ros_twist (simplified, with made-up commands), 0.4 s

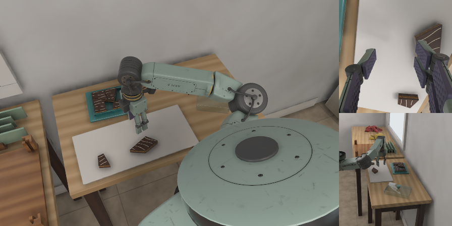R 617 -38 87, 2 -1 -100, -100 -4 -2, 58. Base. Camera 62 224 888, 51 -37 -78, -58 -82 2

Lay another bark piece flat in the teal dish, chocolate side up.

twist: {linear: {x: -0.131, y: 0.018, z: -0.041}, angular: {x: 0.01, y: 0.01, z: 0.28}}
gripper: {position: 0.058}
cmd_vel: {linear: {x: 0.000, y: 0.000}, angular: {z: 0.000}}
